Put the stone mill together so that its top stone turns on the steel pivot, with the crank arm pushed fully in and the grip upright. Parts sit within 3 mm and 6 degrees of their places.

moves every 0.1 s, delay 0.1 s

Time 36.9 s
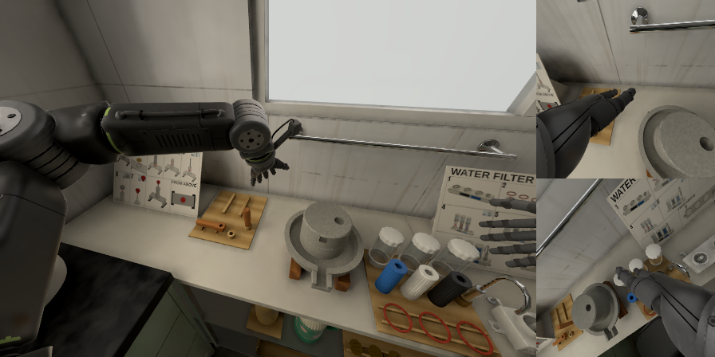C535 R588559298416539538553575539040t558573572i529620581m505632582r481624578l459602571e624561206 L508573340549585480528463411040t558426572i529379581m505368582r481376579l459396569e420528304

hold
L498499499
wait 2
Lt500500501i500499498
Lt505511507i498504504m500503504r500501502
Lt500538523i495514514m500511512r502523518l502510510
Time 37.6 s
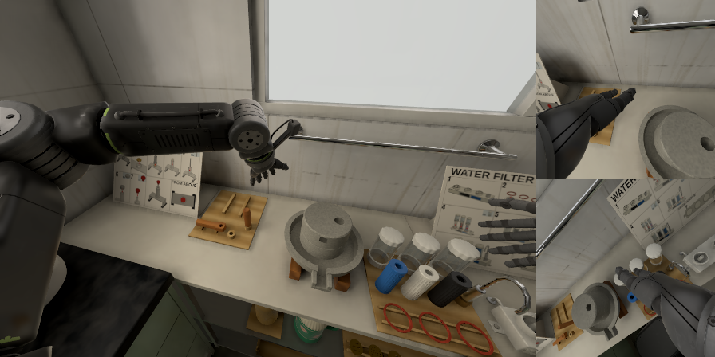C535 R587559298416539537553575539040t558573572i529620581m505632582r481624578l459602571e624561206 L508573340549585480528463411040t558427573i529379581m505368582r481376579l459396569e420528304

Lt478563531i493524518m500529520r507566518l511539519
Lt455568522i494523515m500536518r510583485l521564501
Lt460548509i496517509m500527510r508560460l520556470
Lt477526498m500514503r504523463l505531466
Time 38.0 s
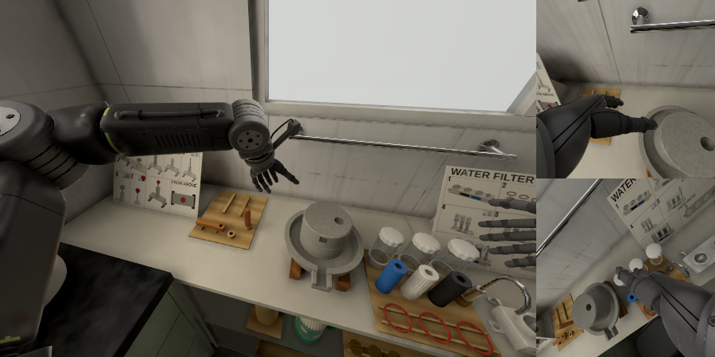C535 R587559298416539537553575539040t558573572i529620581m505632582r481624578l459602571e624561206 L508573340549585480528463411073t541485605i522403600m505396602r488444595l476437586e420528304

Lt492510497
Lt493504499r500501494l503500494
L495502500501502501500t495493501i500504501m500505500r500500496l502500497
L483508505504506506500t497486501i500509501m500510500e494494494
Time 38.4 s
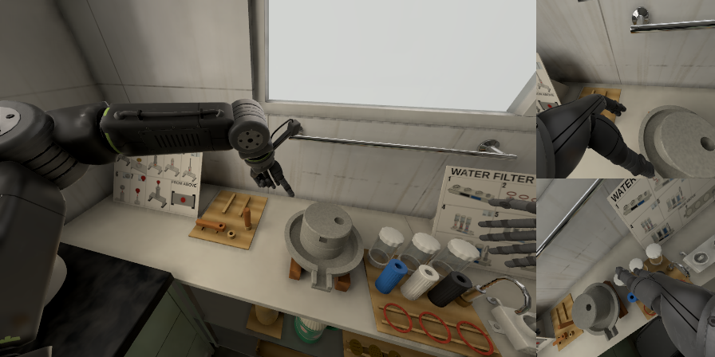C535 R587559298416539537553575539040t558573572i529620581m505632582r481624578l459602571e624561206 L508573340549585480528463411081t516510603i520411604m505410605r492467558l481468552e420528304

L470515509506511511500t499485501i500513501m500512500e488494492
L461519513508514515500t499488500i500512500m500512500e485498492
L458521513508515516500t499488500i500510500m500512500e483504494
L458522514508515516500t500493500i500510500m500512500e483507495
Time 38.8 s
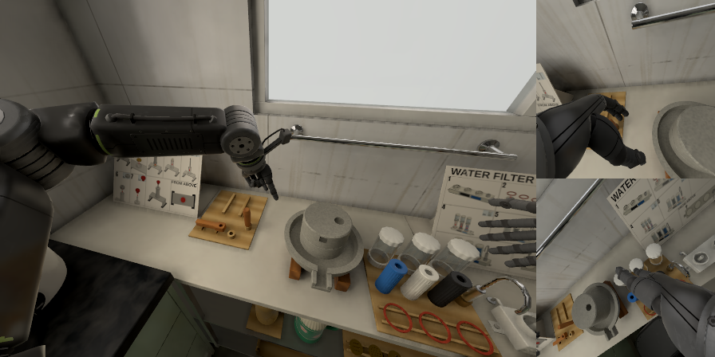C535 R587559298416539537553575540040t558573572i529620581m505632582r481624578l459602571e624561206 L499578343538591481521471407058t513494605i520425606m505423605r492467555l482468550e416527302

L459522513508515516500i500506500m500507500e482507494
L459522513508515516500t501493499i500500499m500500499l500499499
L459523513508515517500t500498500i500503500m500503500l500499500
L458523513508514517500i500502500m500502500
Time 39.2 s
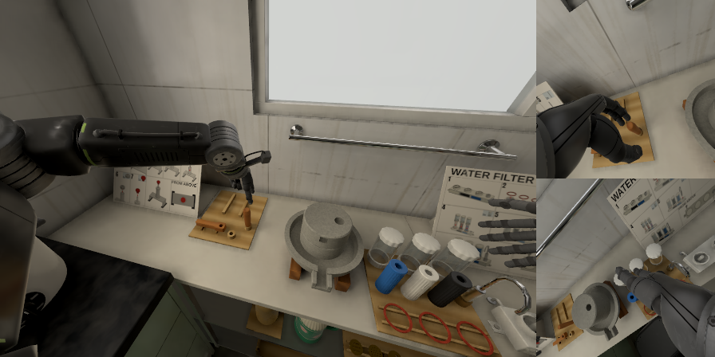C535 R587559298416539537553575539040t558573572i529620581m505632582r481624578l459602571e624561206 L485586348517597485508484402040t513486604i520433605m505433605r492467555l482467550e410530300

L459523513509514517500i500501500m501500500
L459523512509515516500t499500500i500501500m501500500
L459523512508515516500t500495499i500503499m500503499l500500499
L461525512508515516500t500499500i500503500m500503500l500501500
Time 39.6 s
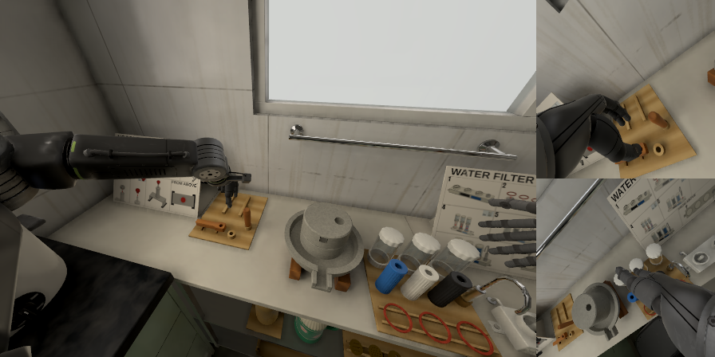C535 R588559298416539537553575539040t558573572i529620581m505632582r481624578l459602571e624561206 L470594354495600494492494401038t513485605i520435605m506434605r492467555l482467550e404534297

L465527511507513515500t500497500
L470531509506510511500t500502500
L475533507t500501500
L480536505502502503500
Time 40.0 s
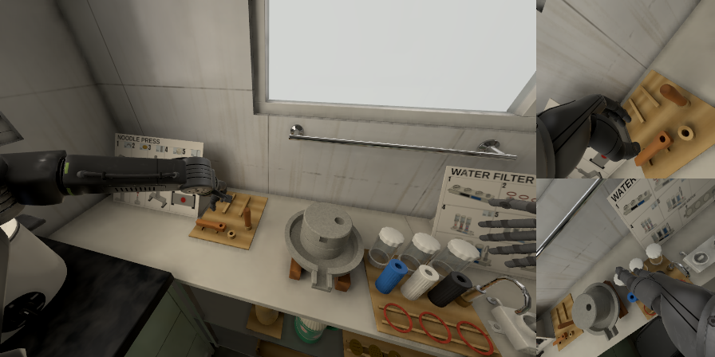C535 R588559298416539537553575539040t558573572i529620581m505632582r481624578l459602571e625561206 L457603358477597505476500403033t513483604i520438605m506437605r492467555l482468550e399539295

L484537504501501501500
L486538504
L488534503
L492522501
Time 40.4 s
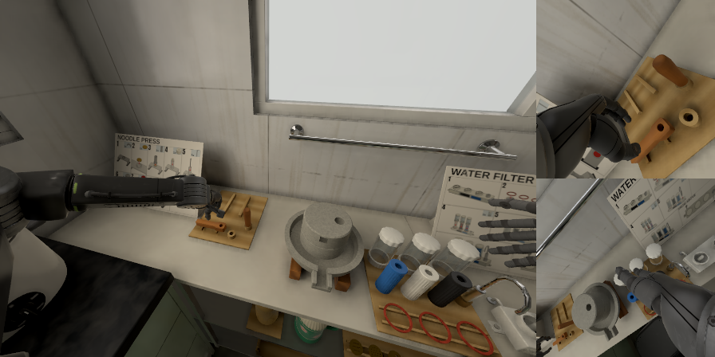C535 R588559298416540538553575539040t558573572i529620581m505632582r481624578l459602571e625561206 L451617361475597507474500403034t512484604i520438605m506437605r492467555l482468550e397546296

L496510500
hold
hold
hold
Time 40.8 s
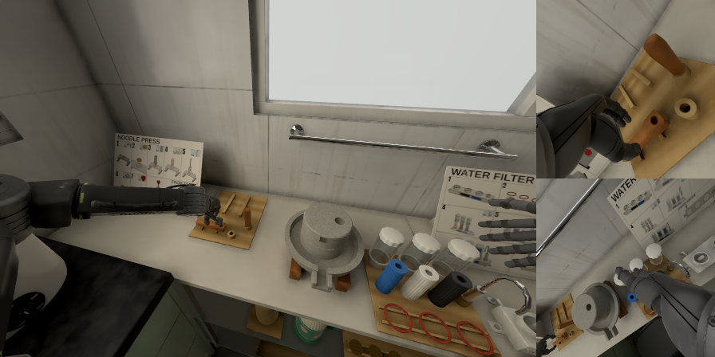C535 R587559298416540537553575539040t558573572i529620581m505632582r481624578l459602571e625561206 L449622361475597507474501403034t512484604i520438605m506437605r492467555l482468550e396549296

hold
L500507499t500499500i500501500m500501500
L500514498499499500500
L500517498t501494499i500503499m500503499r500499499l501499499
L499515499t500498500i500502500m500502500r500499500l501500500
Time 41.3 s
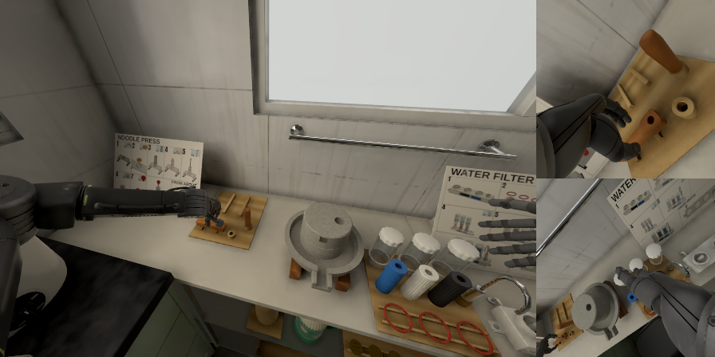C535 R588559298416539538553575539040t558573572i529620581m505632582r481624578l459602571e625561206 L449625361475597507475500403032t513483604i520439605m505438605r492467555l482468550e397550297

L499513499t500499500i500501500m500501500
L499512499t500495500i500502500m500502500r500500499l500500499
L500508499t500501500i501500500m499500500r500501500l499500500
Lt500496500i500502500m500502500l500500499
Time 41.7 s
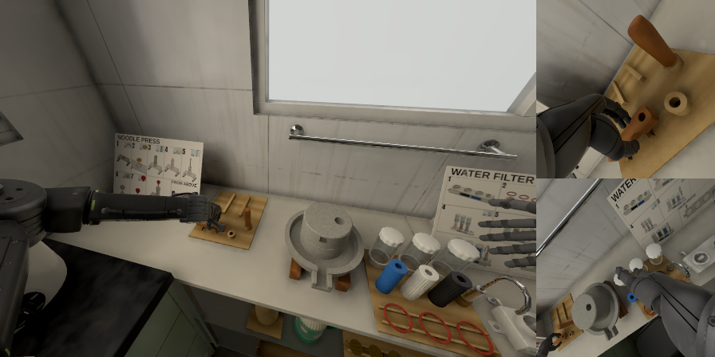C535 R587559298416540537553575539040t558573572i529620581m505632582r481624578l459602571e625561206 L449630361475597506475500403025t513478604i520441605m505440605r492466555l482467550e397553298

Lt500502500i500501500r500500501l500500501
Lt500497500l501500500
Lt500499500i500501500m500501500
Lt500497500i500504500m500504500
Lt500497500
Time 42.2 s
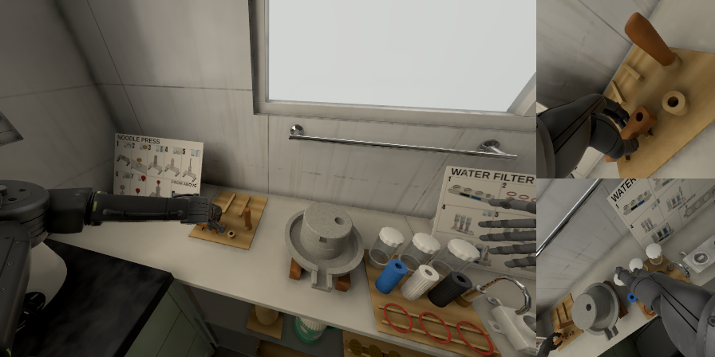C535 R587559298416539537553575539040t558573572i529620581m505632582r481624578l459602571e625561206 L449631361475597506475500403022t513477604i520443605m505442605r492466556l483467550e398553298

Lt500497500i500504500m500504500
Lt500497500i500504500m500504500
Lt500501500i500504500m500504500
Lt500499500i500501500m500501500
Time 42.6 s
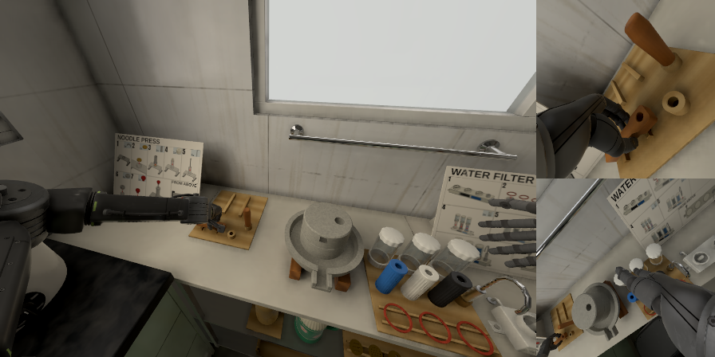C535 R587559298416539537553575539040t558573572i529620581m505632582r481624578l459602571e625561206 L449631361475597506475500403016t513475604i520447605m505447605r492466556l483467550e398553298

Lt500493498i500501499m500501499r500500499l500500499
Lt501487496i499503498m500503498r500500497l500500498
L499498499
L500492499i499505499m499505498r500500498l500500498
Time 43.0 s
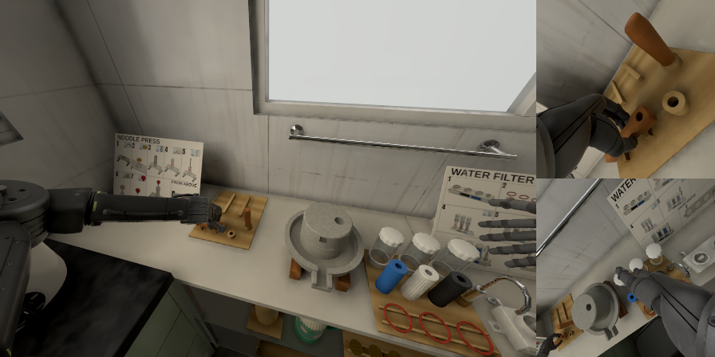C535 R587559298416539537553575539040t558573572i529620581m505632582r481624578l459602571e625561206 L449631361475597506475500403014t513473604i520447605m506447605r492466554l482467548e398553298

L501482498500502500500t501491498i499506499r500500498l500500498
L507470493500509500500r500500498
L514460488500516500500r500500498l501499498e492478489
L519455483500521500500e490475486
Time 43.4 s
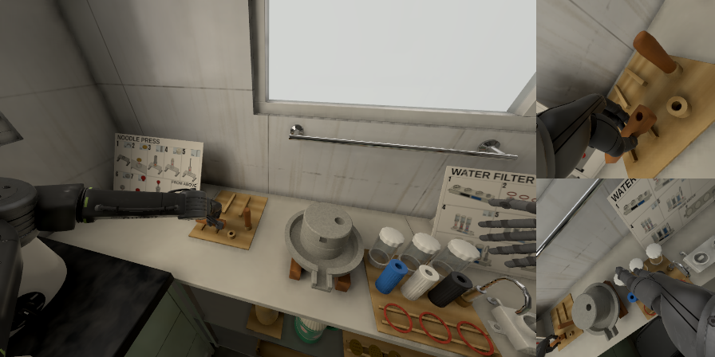C535 R587559298416539537553575539040t558573572i529620581m505632582r481624578l459602571e625561206 L451624360475597508469500405014t513474604i519447605m505447605r492466551l482467546e396551296

L522454481500523500500t501490497r499500498l500500498e493475487
L525457480500524500500
L528463478500524500500
L530470476500524499500r500499499l500499499
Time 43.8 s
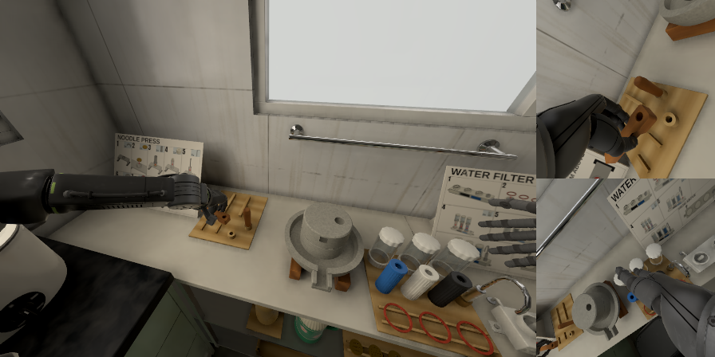C535 R588559298416539537553575540040t558573572i529620581m505632582r481624578l459602571e625561206 L459609354478597515445500417014t513474604i519447605m505447605r492467549l482467544e393543292

L532478474499524499500
L535485471499524499500
L538491469499524500500e510490506
L540494468500524500500t500490497r500499499l500499499e512490508
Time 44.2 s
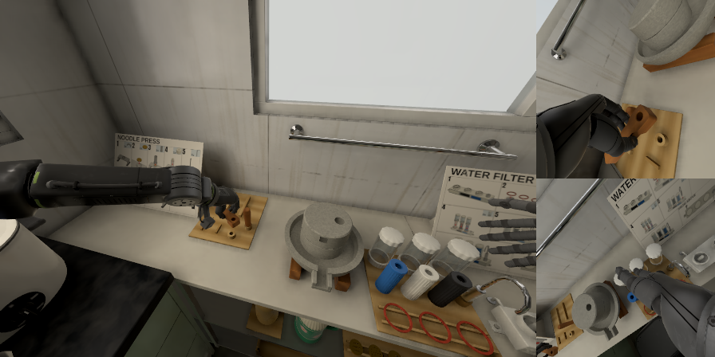C535 R588559298416539537553575539040t558573572i529620581m505632582r481624578l459602571e625561206 L470601345484597520423500436014t513474604i519447605m505447605r492466548l482466543e393539291

L542496468500524500500e516491511
L542497467500524499500e517493512
L541498467500524499500e519493513
L541498467499524499500
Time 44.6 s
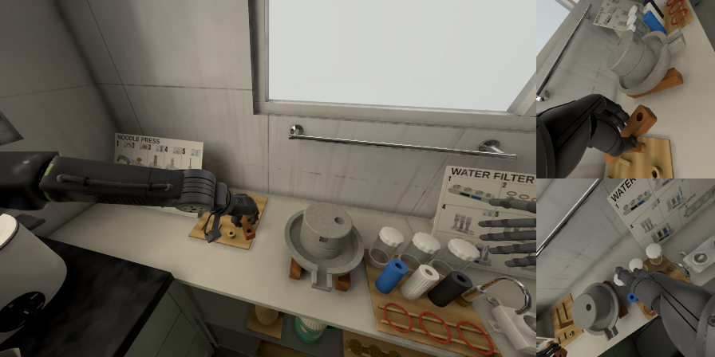C535 R587559298416539537553575539040t558573572i529620581m505632582r481624578l459602571e624561207 L485600334490597524408500460014t513474604i519447605m505447605r492465547l482465543e398535294

L541498467499524500500
L542497467499524500500
L542497468500524499500
L541497468500524499500e531494515
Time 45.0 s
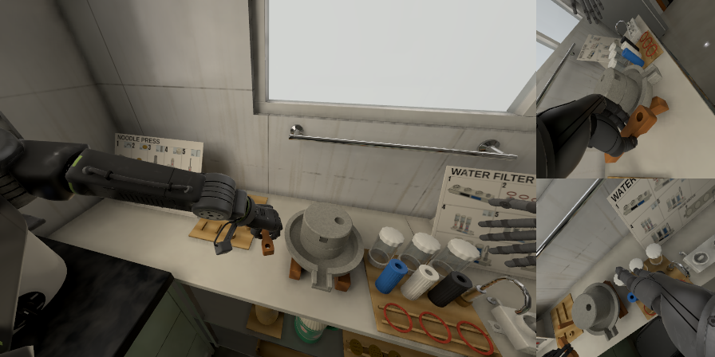C535 R587559298416540538553575539040t558573572i529620581m505632582r481624578l459602571e624561206 L499599323496597526401499488014t512474604i519447605m505447605r492465547l482465543e407533299

L541498468500524499500e533495515
L541497467500524499500e535497515
L541497467499524499500e536502516
L541497467499524499500e537504515
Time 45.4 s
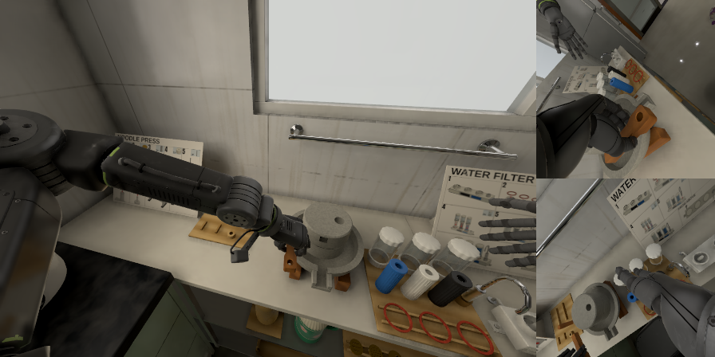C535 R587559298416540538553575539040t558573572i529620581m505632582r481624578l459602571e624561207 L514598312504597526401500516014t512474604i519447605m505447605r492465547l482465543e418531304

L539498470499523499500
L527499478500516499500
hold
hold
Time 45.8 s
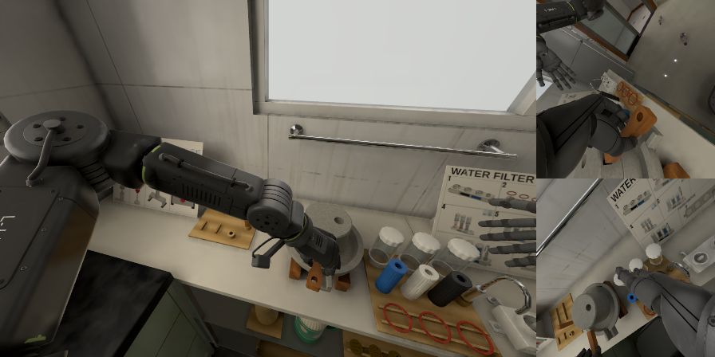C535 R587559298416539538553575539040t558573572i529620581m505632582r481624578l459602571e624561207 L526597302510597524408500539014t512474604i519447605m505447605r492465547l482465543e430532308

L499499498
hold
L500499500
L500500503499499500500
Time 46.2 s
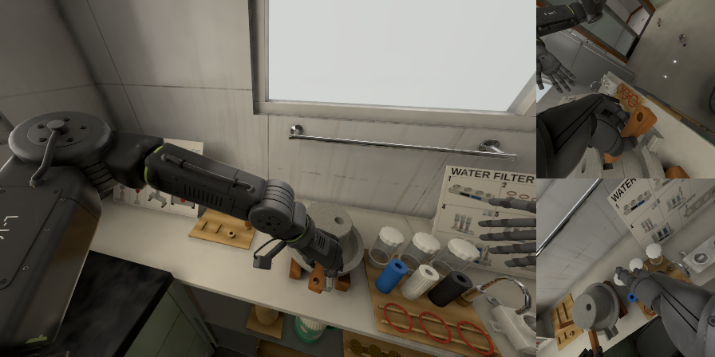C535 R587559298416540537553575539040t558573572i529620581m505632582r481624578l459602571e624561207 L527597302511597524408500540014t512474604i519447605m505447605r492465547l482465543e431533309

L501501506498498499500
L501501507
L501500506
L502499506499500500500
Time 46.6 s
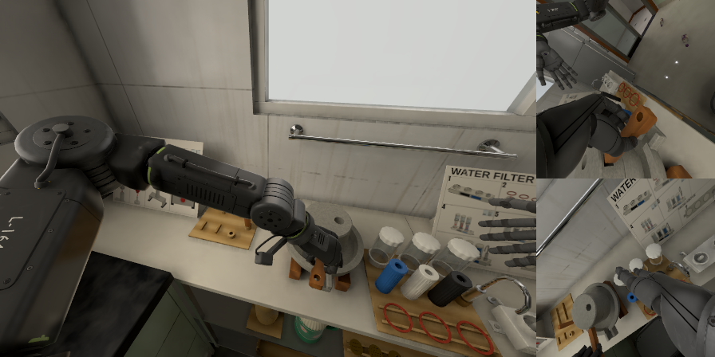C535 R587559298416539538553575539040t558573572i529620581m505632582r481624578l459602571e624561207 L527598304511597522408502539014t512474604i519447605m505447605r492465547l482465543e431534309

L502499506
L503499509
L504499512
L505500514
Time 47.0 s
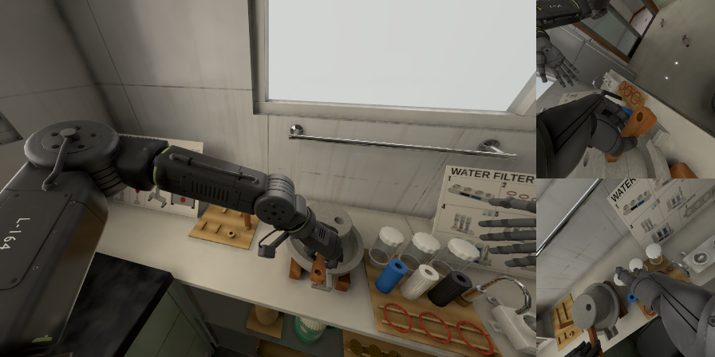C535 R587559298416539538553575539040t558573572i529620581m505632582r481624578l459602571e624561207 L528598307511597521408502539014t512474604i519447605m505447605r492465547l482465543e431536310

L505500515
L505499516
L506499515e507502502
L507499509500496500500e510496501
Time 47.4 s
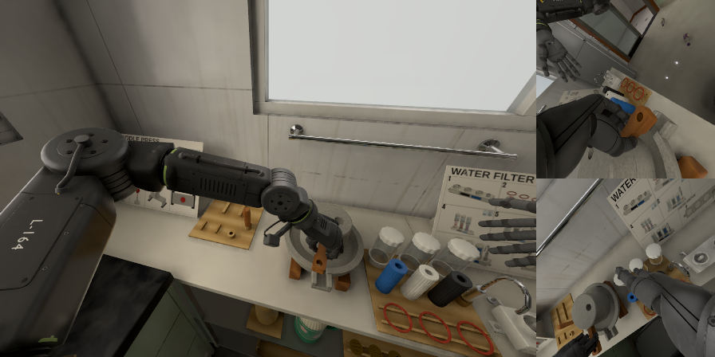C535 R587559298416539538553575539040t558573572i529620581m505632582r481624578l459602571e624561207 L531598312511597521408502539014t512474604i519447605m505447605r492465547l482465543e433539311

L508499502500492500500
L512499498500486500500
L517499497499481500500
L520499497498478500500e530470491
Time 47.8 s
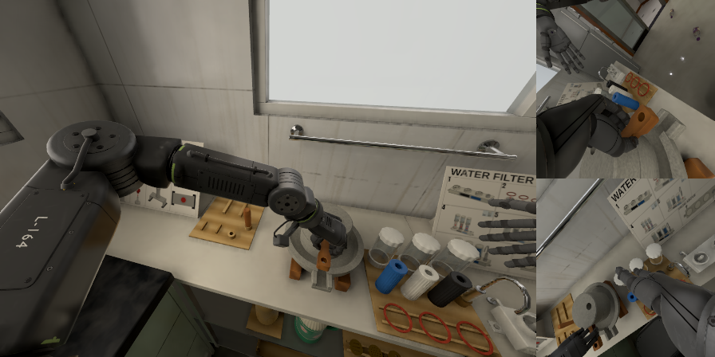C535 R587559298416540538553575540040t558573572i529620581m505632582r481624578l459602571e625561206 L534598314508597521404501529014t514475604i519449605m505448604r492465547l482465543e437536311

R500500499 L522499498498477500500t498488497i500503499m501502500r500499499e533470489
L522499499498477500500i500502499e534475489
L521499501498477499500m500501500e533481490
L521499503498477499500e531488492
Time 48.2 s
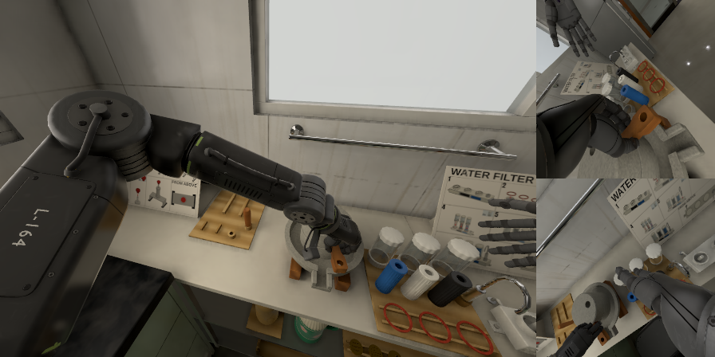C535 R587559298416540538553575539040t558573572i529620581m505632582r481624578l459602571e625561207 L541598313501598520400501502014t514477605i519450604m506450604r492464547l482465542e447526308

L521499504498477499500i500501500e529492493
L520499506498477499500t498487496
L520499507498477499500e524505498
L519499509498477498500e521512502
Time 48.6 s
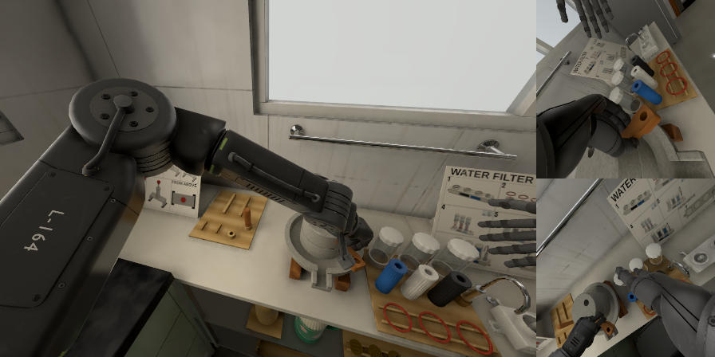C535 R587559298416540538553575539040t558573572i529620581m505632582r481624578l459602571e624561207 L548598315497599516403501474014t514476605i520449605m505449604r492464547l482465542e457523305

L518499511498477498500e519518505
L516499512498477498500t498487496e518519505
L515499514498477498500e518521505
L514499515499477498500i500503499e518522504
